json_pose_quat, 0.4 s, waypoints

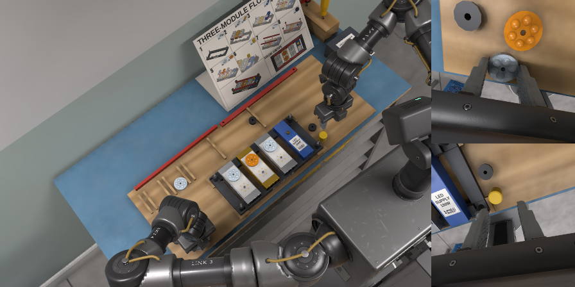R 402 -155 114, 0 0 -100, -5 -100 0, 41. L 346 400 27, 0 0 -100, 7 -100 0, 43. Base. Camera -57 468 1499, 40 -18 -90, -57 -82 -9
{"right": {"position": [0.402, -0.155, 0.114], "rotation": [0.000, -1.000, 0.026, 0.001], "gripper": 0.041}, "left": {"position": [0.346, 0.400, 0.027], "rotation": [0.002, -0.999, -0.037, 0.001], "gripper": 0.043}, "base": [0.000, 0.000, 0.000]}

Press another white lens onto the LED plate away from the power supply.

{"right": {"position": [0.402, -0.154, 0.114], "rotation": [-0.001, -1.000, 0.025, 0.001]}, "left": {"position": [0.346, 0.400, 0.046], "rotation": [0.000, -0.999, -0.035, 0.000], "gripper": 0.033}}
